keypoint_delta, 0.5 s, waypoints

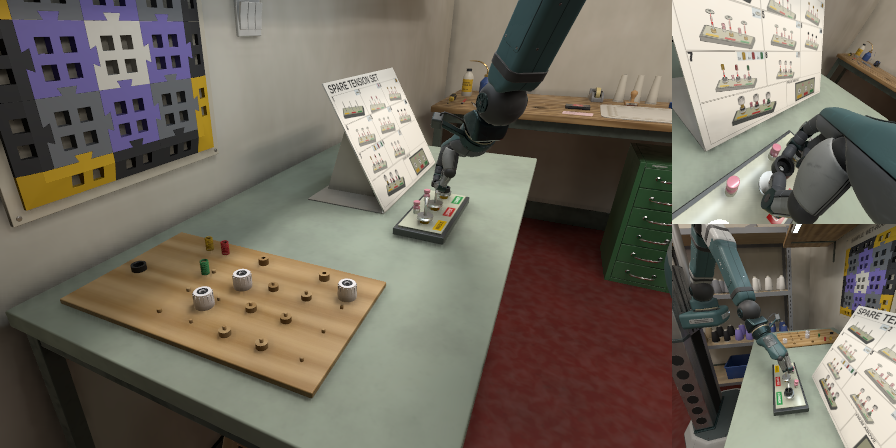R 208 305 838, -30 95 4, 13 0 99, 10, tips 18 28 106, 18 63 108, 7 44 67. Base. Camera 375, 0 42 91, 100 0 0

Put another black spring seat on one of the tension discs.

R500535500501501504500501495t500501499i500498499m500500499 B500500500
